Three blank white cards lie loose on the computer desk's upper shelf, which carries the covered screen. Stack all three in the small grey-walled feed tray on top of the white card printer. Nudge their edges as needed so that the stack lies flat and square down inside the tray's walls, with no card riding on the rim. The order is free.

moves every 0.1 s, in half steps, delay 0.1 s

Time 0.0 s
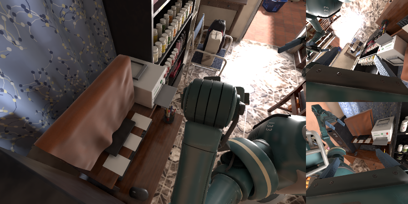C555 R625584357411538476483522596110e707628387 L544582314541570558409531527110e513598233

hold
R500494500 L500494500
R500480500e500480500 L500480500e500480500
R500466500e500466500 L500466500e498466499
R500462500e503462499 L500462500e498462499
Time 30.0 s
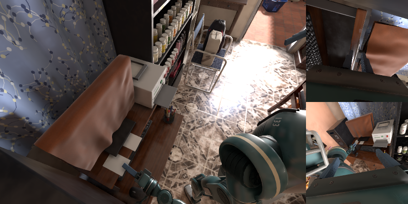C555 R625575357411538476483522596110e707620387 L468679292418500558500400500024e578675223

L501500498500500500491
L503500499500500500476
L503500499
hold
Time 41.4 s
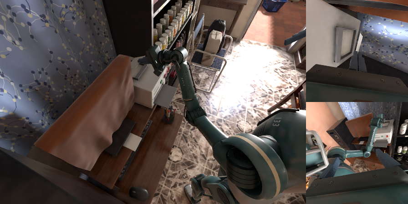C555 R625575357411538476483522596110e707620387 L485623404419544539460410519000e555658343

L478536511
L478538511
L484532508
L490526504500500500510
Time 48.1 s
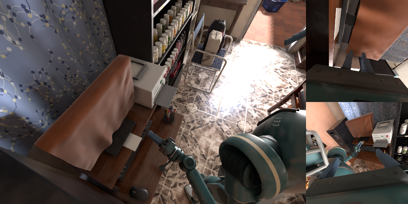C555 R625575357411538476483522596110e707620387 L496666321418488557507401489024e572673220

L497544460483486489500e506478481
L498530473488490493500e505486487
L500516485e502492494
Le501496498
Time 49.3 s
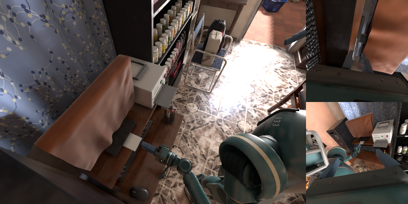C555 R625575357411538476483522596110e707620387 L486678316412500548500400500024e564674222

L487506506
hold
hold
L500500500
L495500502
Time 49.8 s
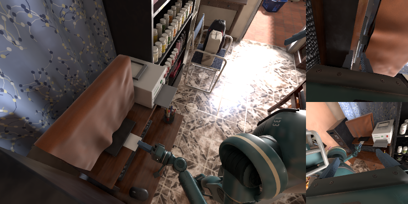C555 R625575357411538476483522596110e707620387 L484679318412500548500400500024e563674223

L492500503
L490500504
L490500504
L490500504
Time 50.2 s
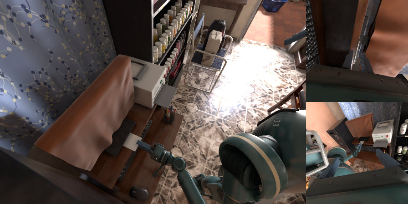C555 R625575357411538476483522596110e707620387 L482679318412500548500400500024e561675224

L490500504
L490500504
L500500500
hold
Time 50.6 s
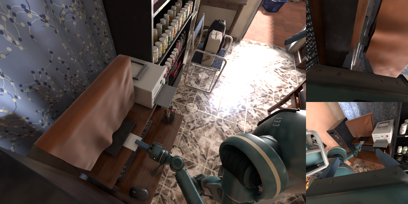C555 R625575357411538476483522596110e707620387 L481679319412500548500400501024e560675224

hold
hold
hold
hold
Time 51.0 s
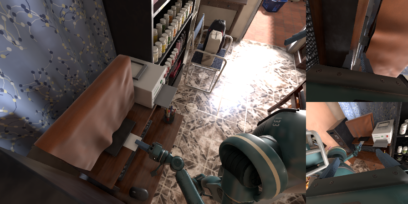C555 R625575357411538476483522596110e707620387 L481679319412500548500400500024e560675224

L502500501500500500491
L503500499500500500476
L503500499
hold
hold
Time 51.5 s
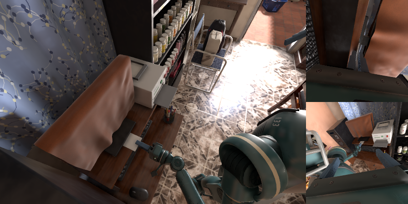C555 R625575357411538476483522596110e707620387 L481679319412500548500400500001e560675224

hold
hold
L500500500500500500500
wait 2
L510500496
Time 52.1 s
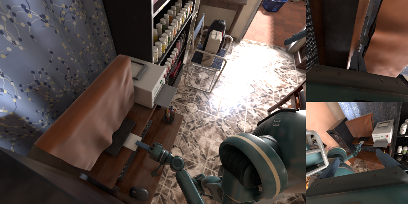C555 R625575357411538476483522596110e707620387 L481679319412500548500400500000e560675224

L519500490
L532498485
L535498484
L524498488
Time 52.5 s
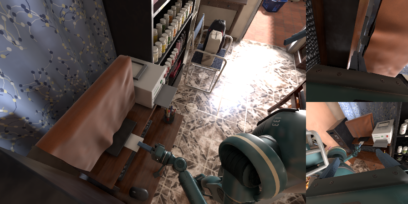C555 R624575357411538476483522596110e707620387 L485679317412500548500400500001e565674222

L514498493500500500513
hold
L505500498
hold
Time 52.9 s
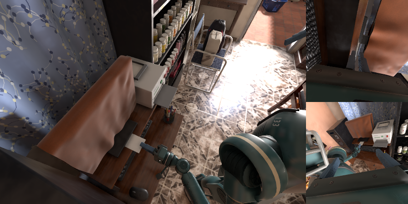C555 R625575357411538476483522596110e707620387 L487679316412500548500400500014e566673221

hold
L490500504
L482500508
L482500508
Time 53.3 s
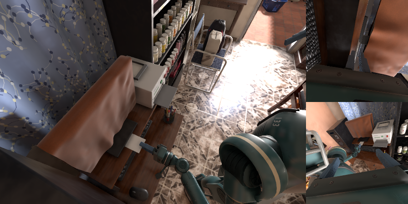C555 R625575357411538476483522596110e707620387 L485679317412500548500400500014e564674222

L486500507
L492500503
L497500501
hold
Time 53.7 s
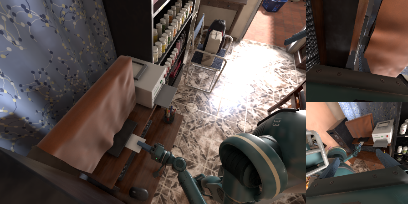C555 R625575357411538476483522596110e707620387 L483679318412500548500400500014e562675223

L500500500500500500486
hold
hold
hold
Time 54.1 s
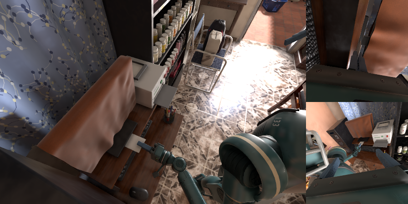C555 R625575357411538476483522596110e707620387 L483679318412500548500400500001e562675223

hold
L510500496
L522500489
L541498480
L554496474
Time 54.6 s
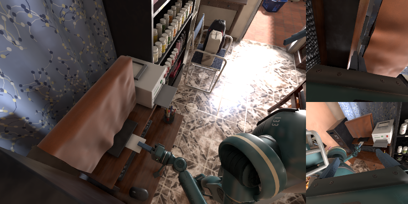C555 R624576357411538476483522596110e707620387 L485679317412500548500400500001e567673221

L555498475
L550500477
L540498482
hold
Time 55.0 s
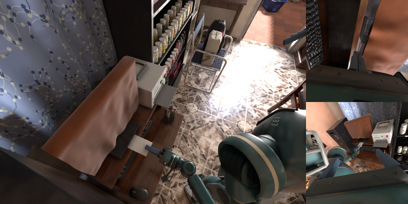C555 R624576357411538476483522596110e707620387 L496679312412501548499400500000e577669218

L499500502
hold
hold
hold
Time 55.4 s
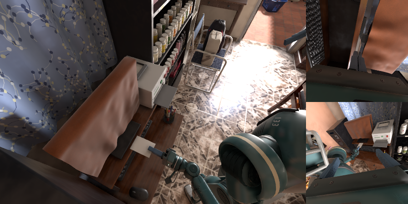C555 R624575357411538476483522596110e707620387 L496679312412500548500400500000e577669218

hold
hold
hold
Le522508511
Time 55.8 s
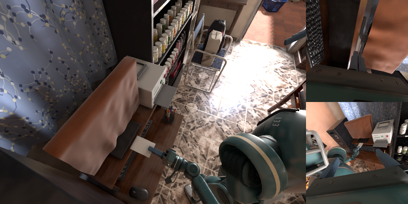C555 R624575357411538476483522596110e707620387 L496679312412500548500400500000e577669218

Le545516522
Le553518528
Le553516530
Le548514530
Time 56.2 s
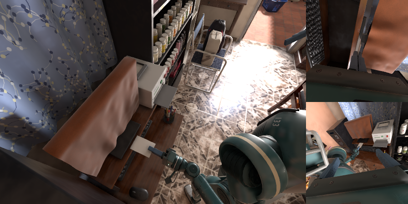C555 R625575357411538476483522596110e707620387 L496679312412500548500400500000e587673224

L503498503500506500500
L505494509500514500500
L507490514500524500500e480484475
L508488518500530500500e474480472
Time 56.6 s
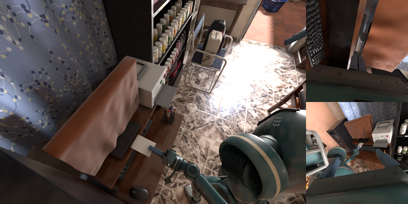C555 R625575357411538476483522596110e707620387 L497678313416500554500400500000e588671222

L511486522500534500500
L511484522500536500500
L511484520502538501500
L513484520500538500500
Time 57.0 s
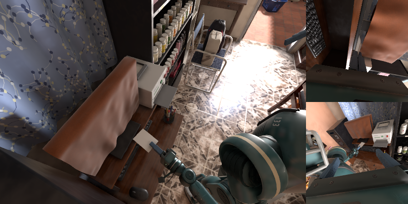C555 R624575357411538476483522596110e707620387 L499675318433500574500400500000e587671222

L515484521500536500500
L511482522500538500500
L509476521500538500500
L508470523500538500500
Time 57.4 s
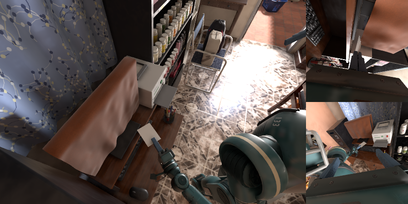C555 R625575357411538476483522596110e707620387 L502671322457500590500400500000e580673222

L506464524498536499500
L502456527498536499500
L495442533498536499500
L489426539498536499500
